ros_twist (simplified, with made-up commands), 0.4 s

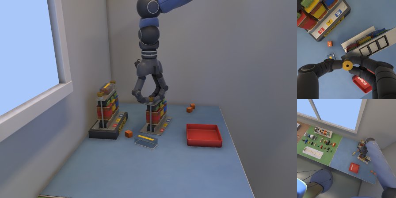R 749 -554 993, 0 0 -100, -65 -76 0, 12, tips 0 -18 158, 15 16 159, -15 16 159. Base. Camera 562 316 1322, 20 -92 -34, -98 -21 -1

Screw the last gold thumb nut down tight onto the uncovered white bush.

twist: {linear: {x: 0.000, y: -0.005, z: 0.001}, angular: {x: 0.00, y: 0.00, z: -1.83}}
gripper: {position: 0.000}
thumb: {thumb_x: 0.000, thumb_y: 0.000, thumb_z: 0.000}
index: {index_x: 0.000, index_y: 0.000, index_z: 0.000}
middle: {middle_x: 0.000, middle_y: 0.000, middle_z: 0.000}
cmd_vel: {linear: {x: 0.000, y: 0.000}, angular: {z: 0.000}}
